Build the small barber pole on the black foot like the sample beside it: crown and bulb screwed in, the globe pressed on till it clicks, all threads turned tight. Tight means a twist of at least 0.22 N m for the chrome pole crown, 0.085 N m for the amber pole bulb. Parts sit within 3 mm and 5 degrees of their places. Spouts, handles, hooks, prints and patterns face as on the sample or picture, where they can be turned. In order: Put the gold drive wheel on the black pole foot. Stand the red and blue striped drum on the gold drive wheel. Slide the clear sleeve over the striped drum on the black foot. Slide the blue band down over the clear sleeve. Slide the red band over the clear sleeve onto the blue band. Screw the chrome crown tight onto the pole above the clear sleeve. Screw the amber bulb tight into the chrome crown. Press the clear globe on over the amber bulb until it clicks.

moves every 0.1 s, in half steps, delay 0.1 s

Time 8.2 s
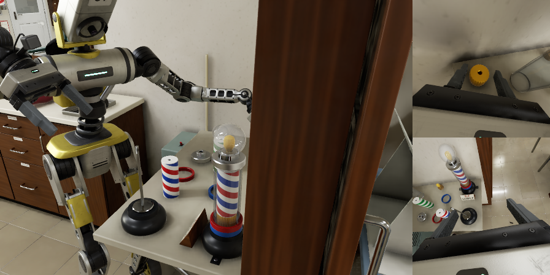C524 R431559400569571482475500403110e323533417 L575635549554557439425500434059e475602600

L502500499500498500500
hold
hold
L501520493
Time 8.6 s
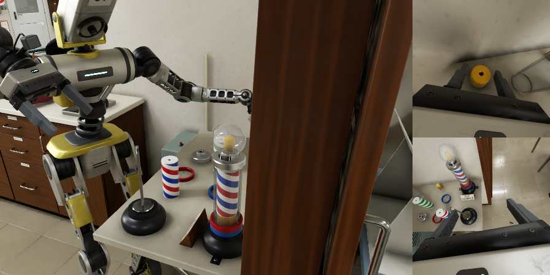C524 R431559400569571482475500403110e323533417 L576635549555557439426500433059e476602600

L502540486
L506544486
L508536489
L507522492
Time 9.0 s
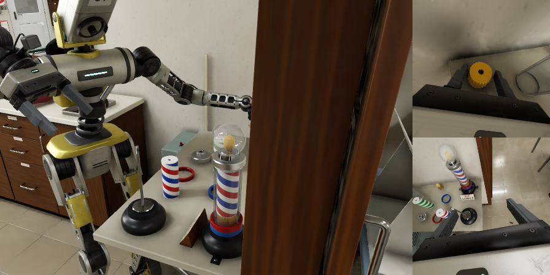C524 R431559400569571482475500403110e323533417 L577643546555557439426500433059e476604597

L504512495
hold
hold
L500500500500500500460
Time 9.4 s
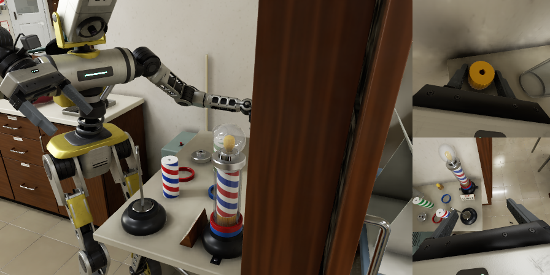C524 R431559400569571482475500403110e323533417 L577645546555557439426500433059e477606596

L500500500500500500460
L500500500500500500460
L500500500500500500490
L500500500500500500490
L500500500500500500490
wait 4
L493474499500502500500e497494508
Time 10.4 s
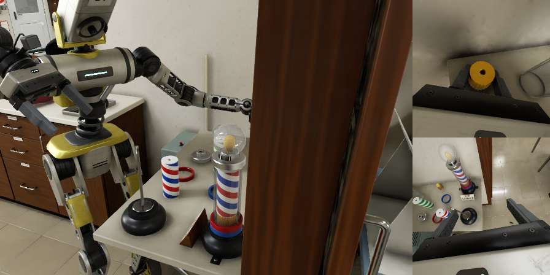C524 R431559400569571482475500403110e323533417 L577645546555557439426500433048e477606596

L484446499500506500500e492486520
L460428500500516500500e481478532
L435424500498526501500e470480538
L420424498498530501500e465482536
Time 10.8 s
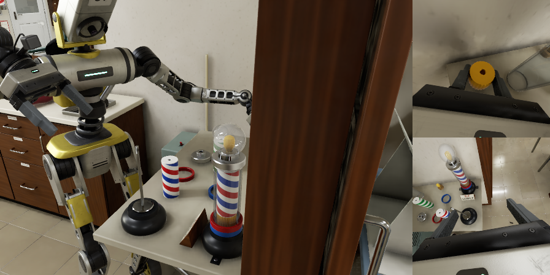C524 R431559400569571482475500403110e323533417 L571634546550557435421500439048e475603600

L417424500500530500500e465482532
L417422500500530500500e469482527
L418422497498532501500e473484523
L417424495498532501500e478486518
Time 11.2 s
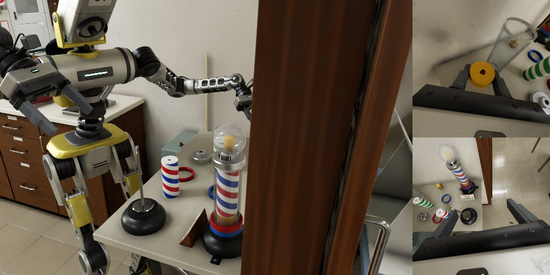C524 R431559400569570482475500403110e323533417 L554617545535557426409500458048e468599607

L416426494500532500500e482488514
L414428486500534500500e488488513
L413428479498536501500e496488509
L411432471498538501500e503488505
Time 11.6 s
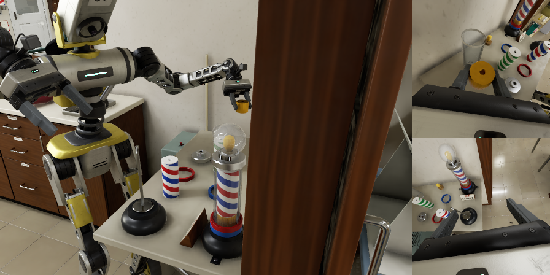C524 R431560400569571482475500403110e323533417 L536601543516558420402500480048e464596610

L412438464500538500500e511488503
L415444453500538500500e521488501
L418450445498538501500e530486498
L422456439498538501500e538482494
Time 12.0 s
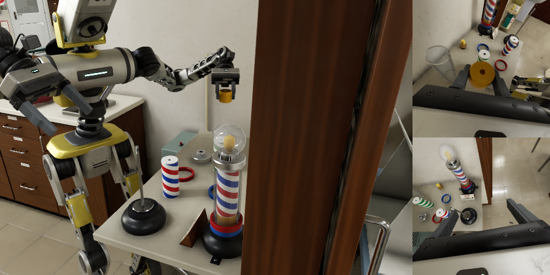C524 R431559400569571482475500403110e323533417 L517589535494558419400500508048e466593611

L423462434498538501500e546478492
L426468426498538501500e554468491
L431476418498536501500e563462483
L436482414500536500500e572450479
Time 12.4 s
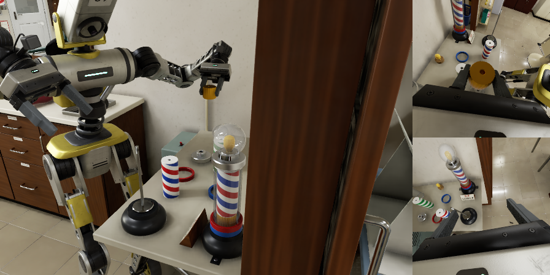C524 R431559400569571482475500403110e323533417 L501581520471557423406500535048e475588610

L441488411500534500500e579434471
L445492409498532501500
L448494407497532499500
L450496407497532499500
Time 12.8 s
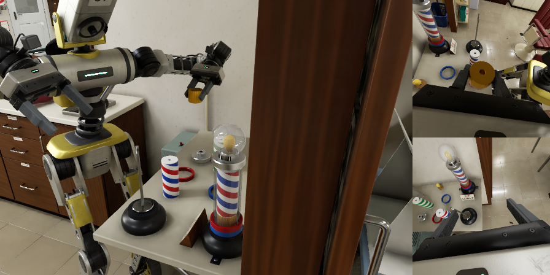C524 R431559400569571482475500403110e323533417 L488579501452557433418499558048e492574604

L452498406498532501500
L453500405498530501500e565394395
L453500405497530499500
L453500405497530499500
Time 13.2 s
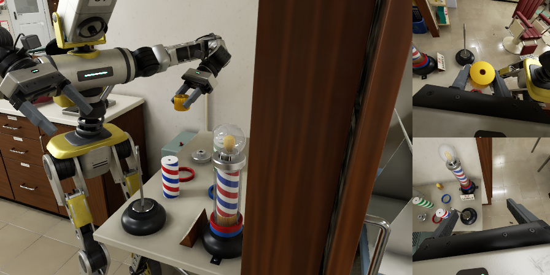C524 R431559400569571482475500403110e323533417 L477579481438557447435499576048e508549586

L455498404497530499500
L453498405500532500500
L453498405498532501500
L453498405498530501500e493488360
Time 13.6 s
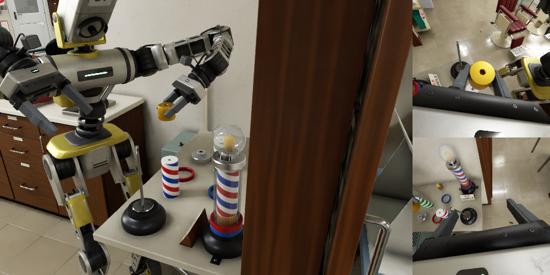C524 R431559400569571482475500403110e323533417 L467579461427558463455499589048e515538556

L454500407498530501500e480492364
L454500407497530499500
L454502411499530498500
L463508427500524500500
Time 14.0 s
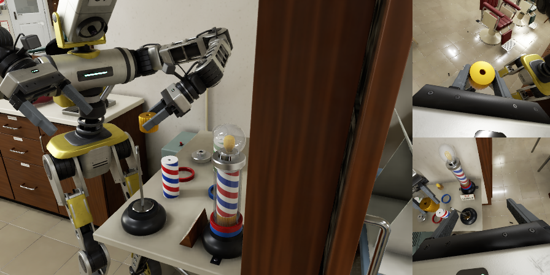C524 R431559400569571482475500403110e323533417 L457579441420557481477500597048e511537526

L474516448498518501500
L487516471
L495514489500502500500
L499508498
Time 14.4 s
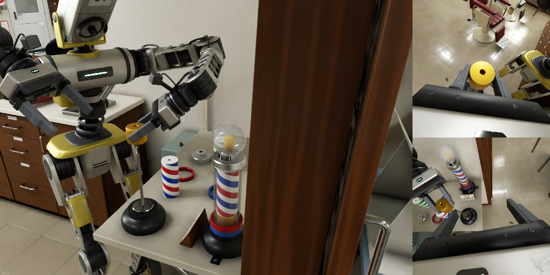C524 R431559400569571482475500403110e323533417 L452582431418557490488500599048e504542508

hold
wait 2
L500502500
L500504500
L500508500
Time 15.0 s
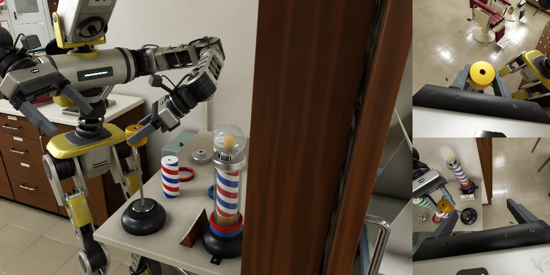C524 R431559400569571482475500403110e323533417 L452583431418557490488500599048e504543508

L500510500
L500510500
L500510500
L500510500
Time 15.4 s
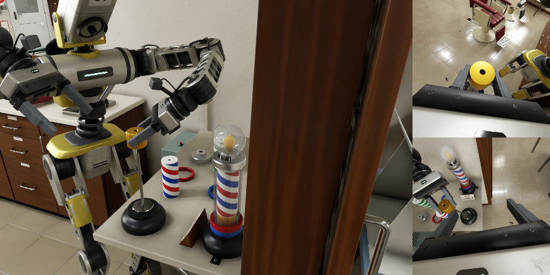C524 R431559400569571482475500403110e323533417 L452585431418557490488500599048e504544508

hold
L501504502500502500500
hold
hold
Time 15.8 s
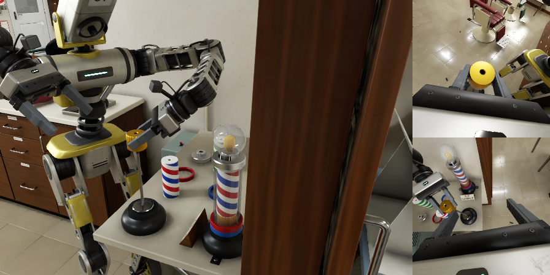C524 R431559400569571482475500403110e323533417 L452586431418557490488501599048e504545508

L500522500
L500548500e499516494
L500572500
L500584500
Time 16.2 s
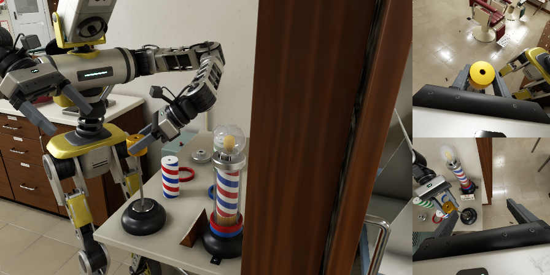C524 R431559400569571482475500403110e323533417 L452591431418557490488501599048e504547507

L502592499
L502592499
L500592500
L500588500e488548486
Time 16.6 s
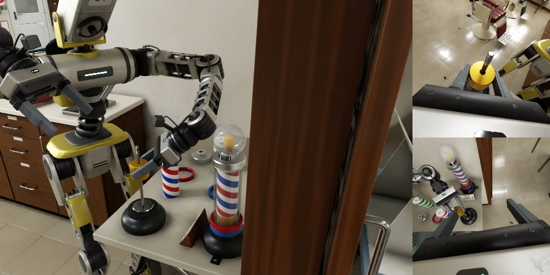C524 R431559400569571482475500403110e323533417 L452610431418557490489500599048e503557505

L500574500
L500560500
L500542500
L502528499
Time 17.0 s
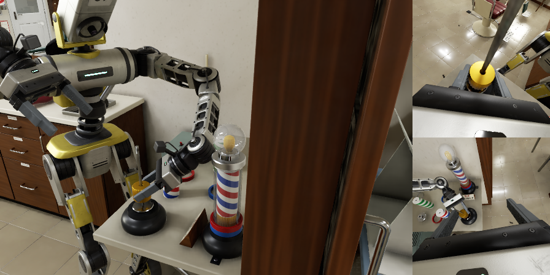C524 R431559400569571482475500403110e323533417 L451627431418557490489500599048e501567502

L502514499
L500508500499500498511
L500504500
hold
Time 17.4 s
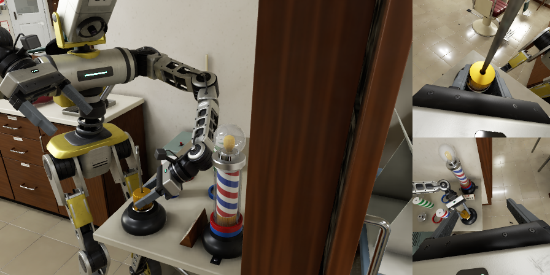C524 R431559400569571482475500403110e323533417 L452631431418557490488501599050e500570502

hold
hold
hold
R506514521501500502500 L524484503
R513532543 L547468509502498499500
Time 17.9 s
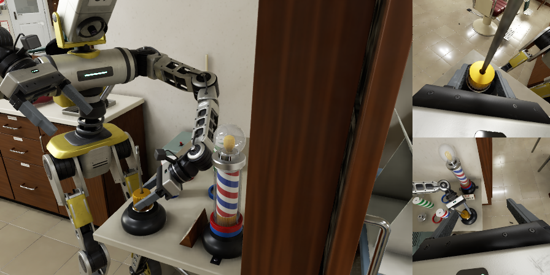C524 R431560401569571482475500403110e323533417 L452631431419557490489501599059e500570502

R521548563500500504500 L568454519501490497500
R526556577501500506500 L575448533501484493500e547448561
R530558581501498506500 L577446546503476487500e551428582
R534560579503498505500 L571450556505470484500
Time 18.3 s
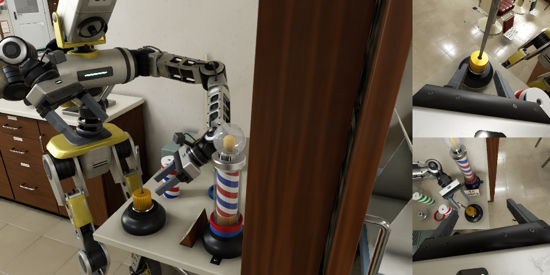C524 R436570415566573483475499403110e327530415 L467621436422561483480501598059e507562510

R535560577503500505500 L568454562505468484500
R539560577502500504500e588462493 L570456566506468486500
R543560575502500504500e603466495 L571458569507470487500
R544562572501500506466e616480494 L572462571507472487500
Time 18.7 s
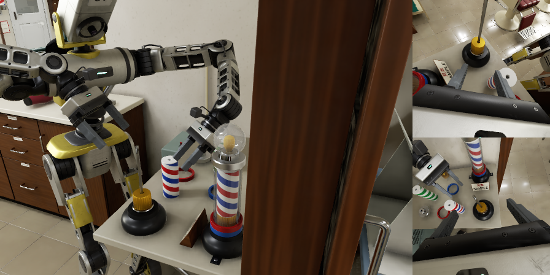C524 R444583432563576484476500403110e343523413 L482611450436570469457500590059e515548531

R547560570503500505500e623494498 L573466573506476490500e504480599
R551560568503498505500e623506504 L574470574507478492500e500498597
R554558567e624516510 L577474575507480492500e495510590
R555558564502500504500e621526517 L575476576507484492533e492512585
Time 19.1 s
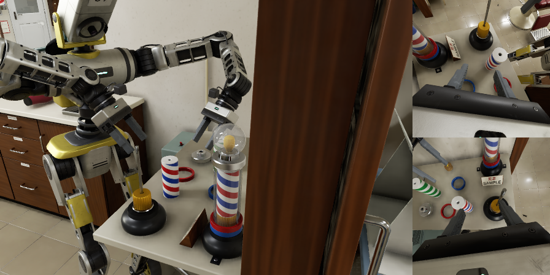C524 R454597447560579486477500403076e369520413 L498603465448576461441500581059e516543553

R559558562503500505500e617532526 L576482578505486493500e487512576
R560556559501500506500e606536531 L576484578504488495500e485512568
R550548549500500504500e583534530 L576488578505490497500e485520559
R538536535501498502500e557526524 L576492578505492497500e484526551
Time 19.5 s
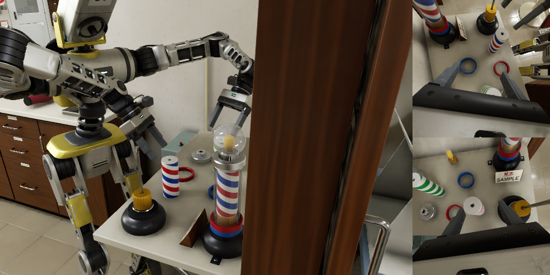C524 R467609460557581486477500403076e394527418 L514599482455579459433501574092e514546570

R524520521e532516515 L575494581503494496500e486522543
R513512512501500502500 L575496581501494497500
R505506504 L574498579502496499500
L574502579502498499500
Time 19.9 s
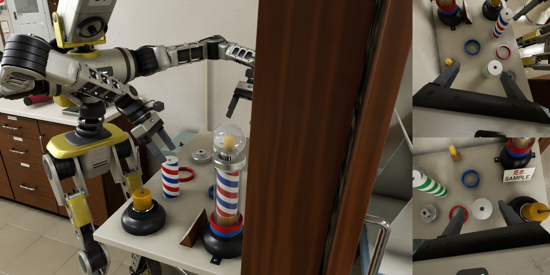C524 R472613464556582487477500403076e403531422 L531598500459581457429501570092e511550580

L574502579502498499500
L571502578502498499500
L560500564502498499500
L546500546
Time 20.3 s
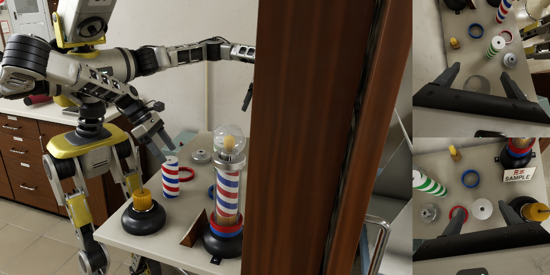C524 R472613464556582487477500403076e403531422 L546598517460581458428500569092e510552583

L529500530
L515502517
L507500505
hold
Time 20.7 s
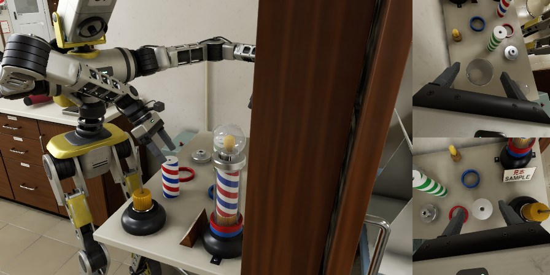C524 R472613464556582487477500403076e403531422 L552599523460581458427500569092e511552581

hold
hold
R506522499 L500500500
R511544499
R511548499
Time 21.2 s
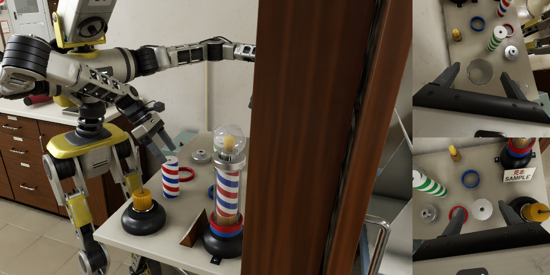C524 R472615464556582487477500403076e404532422 L552598523460582458428500569092e511552581

R508538498
R504526498
R504514498e506506504
R502506499
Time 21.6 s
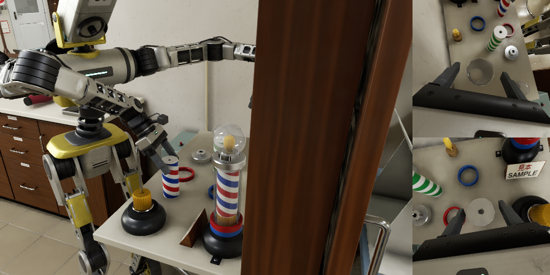C524 R474623463556582487477500403076e407539422 L552598523460582458428500569092e511552581

hold
hold
R500500500500500500460
R500500500499500498460
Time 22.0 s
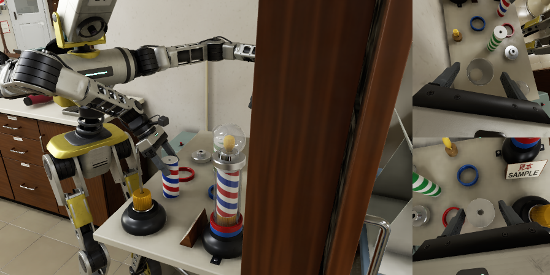C524 R474624463556582487477500403076e407539423 L552598523460582458427500569092e511552581

R500500500499500498460
R500500500500500500490
R500500500500500500490
R500500500500500500490
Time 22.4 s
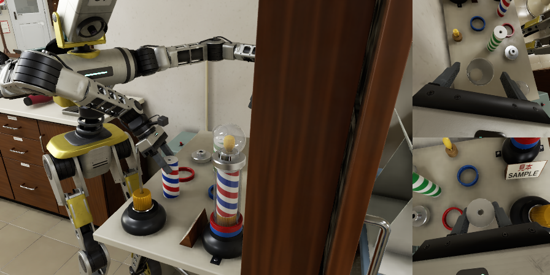C524 R474624463556582487477500403050e407540422 L552598523460582458427500569092e511552581

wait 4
R499474498
R497444495
R494418488e462436497
R489404479e449426497
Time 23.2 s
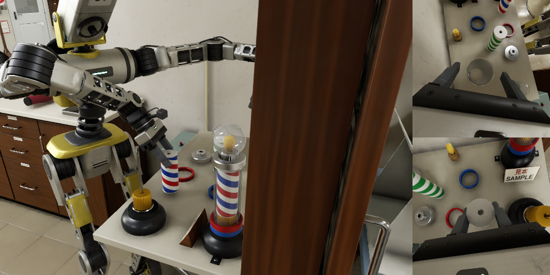C524 R474616463556582487477500403050e405536422 L552598523460582458427500569092e511552581

R486398473e436428494
R485398470e432438494
R485400470e432450494
R485400470e432458494
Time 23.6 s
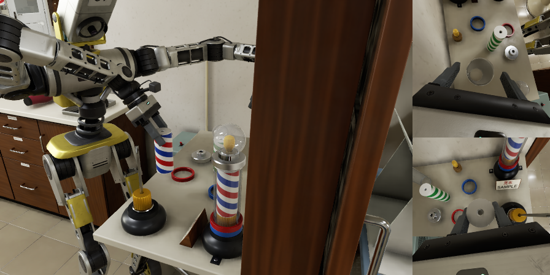C524 R471594457556582487477500403050e392521421 L552598523460582458427500569092e511552581

R484400465e433468496
R483402462e435476495 Le499494503
R480404461501500502500
R477408455
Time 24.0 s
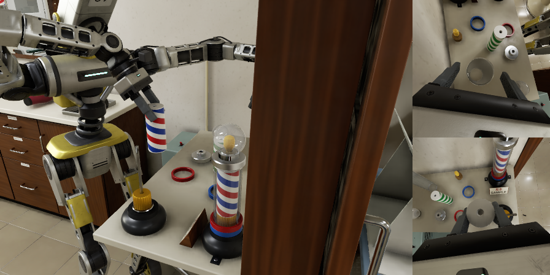C524 R467573449556582487477500403050e377514420 L552598523460582458427500569092e511552581

R472426440500500500500
R466448430
R467480436
R474506450
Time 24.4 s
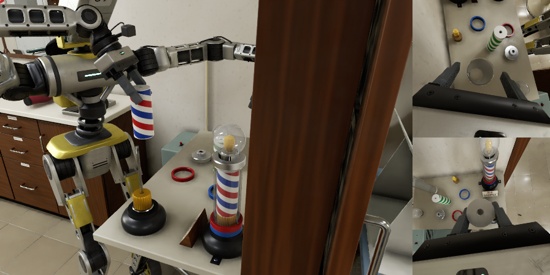C524 R460559436556582487477500403050e364514417 L552598523460582458428500569092e511552581

R487518471
R495518487
hold
hold
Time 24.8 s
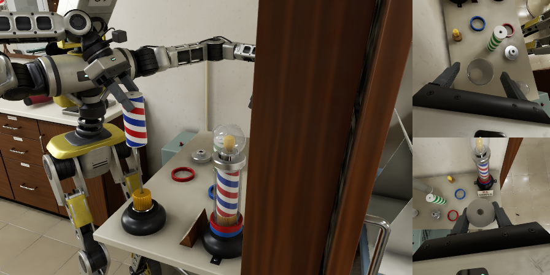C524 R458562431556582487477500403050e359518414 L552598523460582458427500569092e511552581

hold
R500502500
R500504500
R500506500
R500508500e498496501
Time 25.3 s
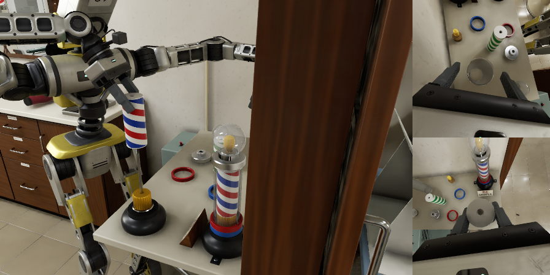C524 R458563431556582487477500403050e359519414 L552598523460582458427500569092e511552581

R500512500
R500512500
R500510500
hold
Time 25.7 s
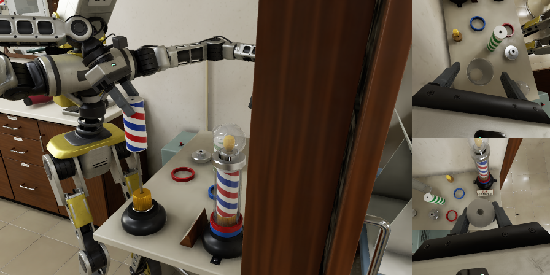C524 R458565430556582487477500403050e359518413 L552598523460582458427500569092e511552581

hold
hold
R501522502
R501548502
R500572500
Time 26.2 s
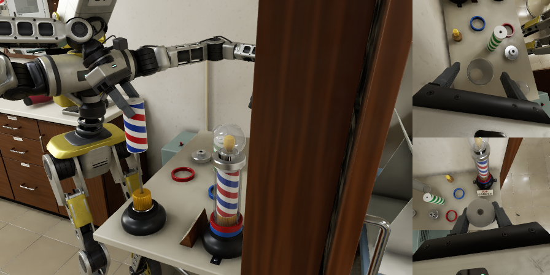C524 R458567431556582486477499403050e359519413 L552598523460582458427500569092e511552581

R500584500
R500588500e516526487
R500586500e519526488 L500504500
R501574502e519526488 L496524497502498499500
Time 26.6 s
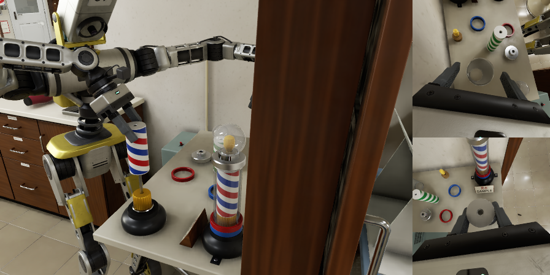C524 R458584430556582487477500403050e362525410 L552598523460582458427500569092e511552581

R501560502e514526488 L492542493
R501540502e510518493 L492546493
R501528502e506512495 L493540495
R501516502 L495528498
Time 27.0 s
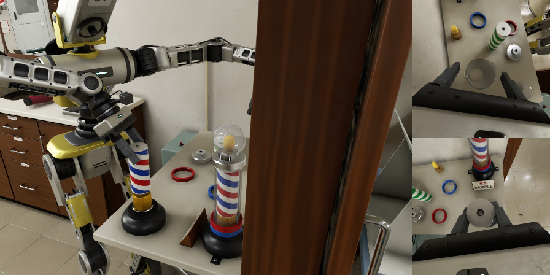C524 R458597431556582487477500403050e365530408 L551605521461582458427500568092e511553581

R502510499 L497516499
hold
hold
R501500502500500500526 L502500499500500500471
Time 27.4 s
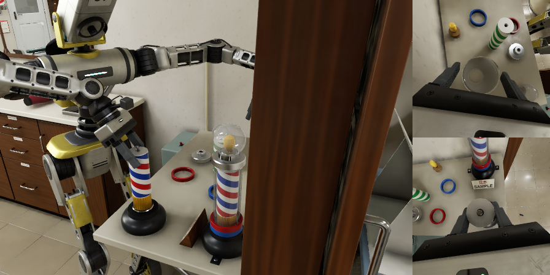C524 R458600431556582487477500403050e366531407 L550609521461582458427500568092e511554581

hold
R502500499
hold
hold
